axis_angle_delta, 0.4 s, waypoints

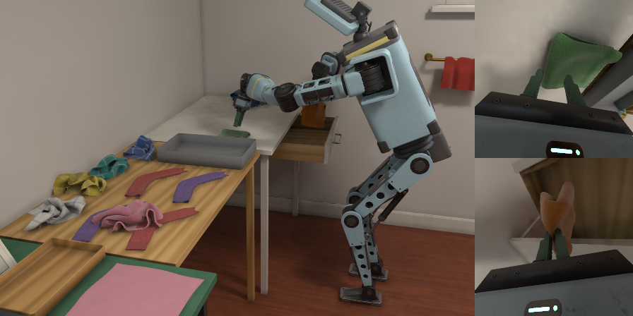R 364 -396 852, 16 -38 -91, 7 92 -37, 9. L 660 61 839, 24 21 -95, -2 98 21, 43. Base. Camera 2 2107 1489, 29 -89 -36, -95 -30 -2

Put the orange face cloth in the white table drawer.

right position: 0.0 -3.8 -3.3; rotation: -0.97 -0.02 -0.24 3.3; gripper: 0.4
left position: 0.0 0.0 0.0
base: 0.0 0.0 0.0
